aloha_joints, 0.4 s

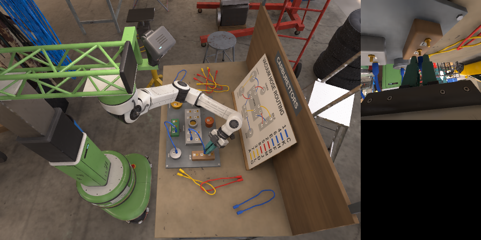R joints -57 58 98 81 -97 -102 120, 672 -17 80, -61 -35 -71, 50 -87 0, 12. Torso joints 483. Base. Camera 592 -495 1125, -5 55 -84, 100 0 -7
[-0.989, 1.016, 1.708, 1.418, -1.701, -1.776, 2.094, 0.13, 0.483, 0.000, 0.000, 0.000]

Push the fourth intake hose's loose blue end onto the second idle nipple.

[-0.985, 1.019, 1.731, 1.399, -1.702, -1.754, 2.113, 0.00, 0.482, 0.000, 0.000, 0.000]
